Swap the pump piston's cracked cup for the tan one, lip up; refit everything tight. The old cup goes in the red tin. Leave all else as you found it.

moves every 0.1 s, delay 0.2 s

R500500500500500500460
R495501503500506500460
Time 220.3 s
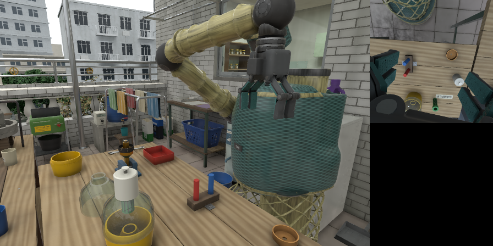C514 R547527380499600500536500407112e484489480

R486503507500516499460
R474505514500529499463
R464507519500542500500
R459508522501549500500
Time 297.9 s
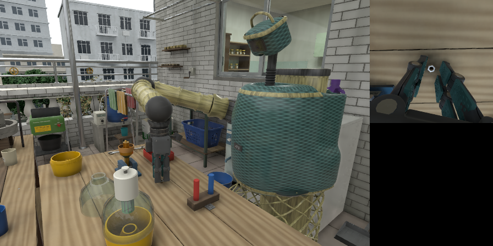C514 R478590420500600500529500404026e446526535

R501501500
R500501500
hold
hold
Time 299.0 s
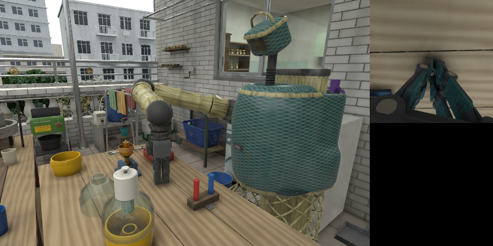C514 R478593420500600500529500404007e445527535

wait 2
R500485500
R500469500
R501456500
R500452500
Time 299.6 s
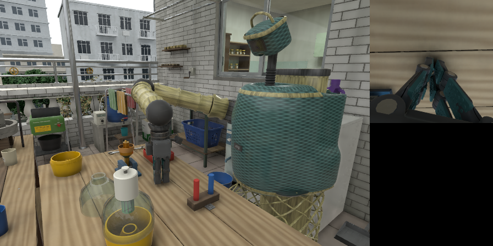C514 R478591420500600500529500404006e446526535

R495448500500498500500
R490450502500494500500e505484505
R478458505500486500500
R465470508500478500500
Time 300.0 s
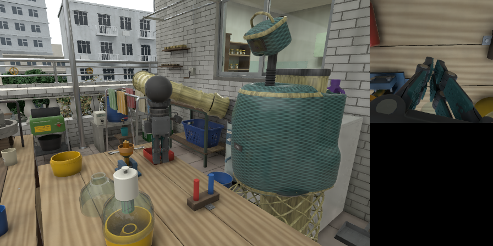C514 R477571420500600500530500405006e449516537

R455484510500473500500
R450496511500470500500
R449502511500468501500
R451503511500469501500
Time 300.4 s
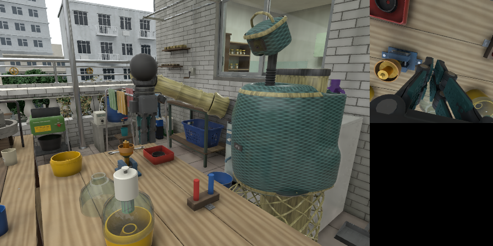C514 R464557424500600499556499417006e448516542

R462502509500475501500
R473502507500483501500
R486501503500491501500
hold
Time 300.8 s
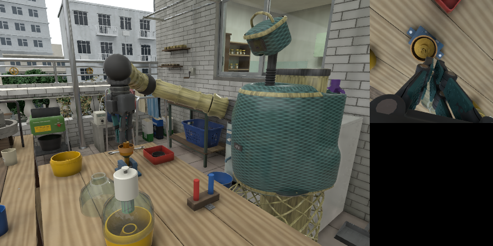C514 R444557428501600500585499448006e446523546

hold
hold
hold
hold
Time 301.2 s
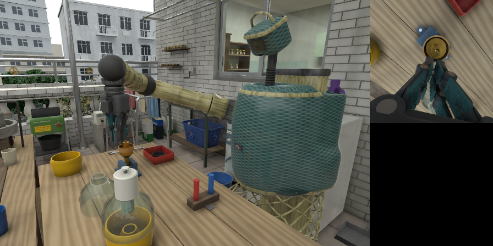C514 R440558429500600500589500455006e446523547

R505501509
R510502518
R510503521
R508505516
R505507508
